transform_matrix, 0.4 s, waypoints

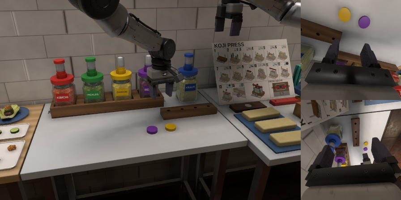R 160 -61 349, -1 1 -100, -98 17 1, 94. L 144 252 144, 0 0 -100, 9 100 0, 55. Base. Camera -560 677 515, 79 -43 -44, -47 -88 0
right matrix: -0.173 -0.985 -0.006 0.160 -0.985 0.173 0.005 -0.061 -0.004 0.007 -1.000 0.349; gripper: 0.094
left matrix: -0.996 0.092 0.000 0.144 0.092 0.996 -0.005 0.252 -0.001 -0.005 -1.000 0.144; gripper: 0.055
base: 0.000 0.000 0.000

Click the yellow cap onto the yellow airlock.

right matrix: -0.173 -0.985 -0.005 0.160 -0.985 0.173 0.006 -0.060 -0.005 0.006 -1.000 0.350
left matrix: -0.996 0.093 0.000 0.106 0.093 0.996 -0.005 0.227 0.000 -0.005 -1.000 0.046
